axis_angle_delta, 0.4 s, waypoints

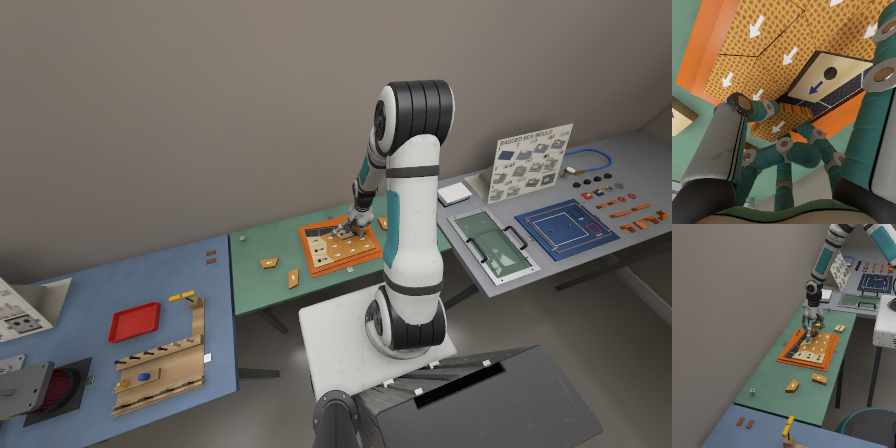R 479 -85 58, 1 -1 -100, 97 -25 1, 32, tips 0 -23 146, 112 -37 129, 13 19 148, -15 21 147, 20 7 93. Base. Camera 10 166 867, 53 -17 -83, -30 -95 0

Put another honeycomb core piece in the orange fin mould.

position: 0.1 0.4 -0.3; rotation: 0.06 0.08 -0.99 1.3; gripper: 1.7; thumb: 0.0 0.6 -0.3; index: -0.1 0.1 0.0; middle: -0.3 -0.7 -0.3; ring: 0.1 -0.4 -0.1; little: 0.0 0.0 0.0
base: 0.0 0.0 0.0
